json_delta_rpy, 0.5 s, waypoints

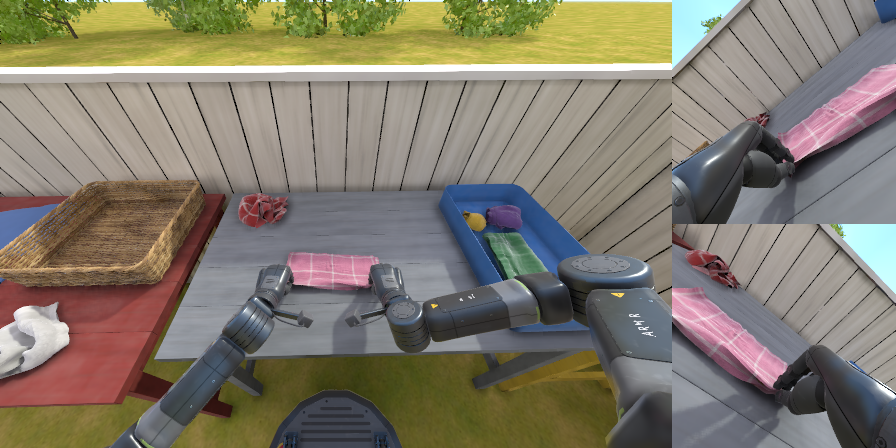R 424 -108 808, 38 3 -92, 92 7 38, 0, tips 12 39 125, 22 50 126, 5 55 127, -13 47 122, -28 49 110. L 423 137 808, 38 -3 -92, -92 6 -38, 0, tips 18 -43 124, 23 -56 127, 5 -46 123, -13 -47 121, -28 -49 109. Base. Head 0 43. Camera 94 0 1383, 70 0 -71, 0 -100 0

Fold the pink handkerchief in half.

{"right": {"position": {"x": -1.0, "y": -0.3, "z": -0.5}, "rotation": {"roll": 0.0, "pitch": 0.2, "yaw": 0.0}, "grip": 0.01, "thumb": {"thumb_x": 7.3, "thumb_y": 37.1, "thumb_z": -19.2}, "index": {"index_x": -3.7, "index_y": -21.3, "index_z": -10.2}, "middle": {"middle_x": 0.4, "middle_y": -14.0, "middle_z": -7.3}, "ring": {"ring_x": 0.0, "ring_y": 0.4, "ring_z": -0.1}, "little": {"little_x": 0.1, "little_y": 0.8, "little_z": 0.0}}, "left": {"position": {"x": -1.5, "y": -0.3, "z": -1.6}, "rotation": {"roll": 0.0, "pitch": 0.1, "yaw": 0.0}, "thumb": {"thumb_x": 1.5, "thumb_y": -33.6, "thumb_z": -19.0}, "index": {"index_x": -3.4, "index_y": 23.9, "index_z": -10.7}, "middle": {"middle_x": 0.6, "middle_y": 4.7, "middle_z": -2.6}, "ring": {"ring_x": 0.0, "ring_y": 0.1, "ring_z": 0.0}, "little": {"little_x": 0.1, "little_y": -0.5, "little_z": 0.0}}, "base": {"forward": 0.0, "left": -0.3, "turn_left": 0.0}, "head": {"pan": 0.2, "tilt": 0.0}}
